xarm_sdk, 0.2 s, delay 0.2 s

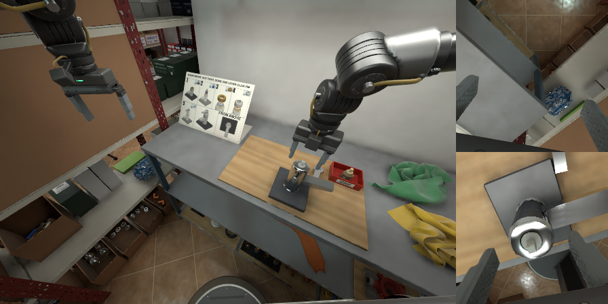R 459 -263 184, 0 0 -100, -62 -79 0, 75. L 542 327 309, 0 0 -100, 0 100 0, 110. Base. Camera 132 -3 544, 72 -3 -70, -4 -100 0
right.set_servo_cartesian([459.1, -263.4, 184.3, 179.9, -0.1, -38.2])
right.set_gripper_position(576)
left.set_servo_cartesian([541.9, 327.3, 308.9, -180.0, 0.0, -180.0])
left.set_gripper_position(850)
base.move(0.0, 0.0, 0.0)

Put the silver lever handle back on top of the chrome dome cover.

right.set_servo_cartesian([489.2, -321.7, 200.7, 179.9, -0.1, -38.3])
right.set_gripper_position(409)
left.set_servo_cartesian([541.9, 327.4, 308.9, -180.0, 0.0, -180.0])
base.move(0.2, 0.0, 0.0)
